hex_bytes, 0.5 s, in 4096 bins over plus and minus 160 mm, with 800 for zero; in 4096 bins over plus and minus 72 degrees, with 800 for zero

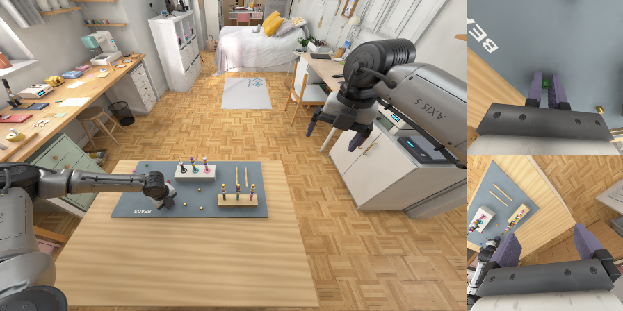R 256 274 308, 0 100 0, 85 0 -53, 94. L -298 683 308, 0 100 0, 62 0 78, 15. Base. Camera 705, 0 75 66, 100 0 0

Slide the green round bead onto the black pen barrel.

80080080080080080000084D8B75A38057FC795E17800800800
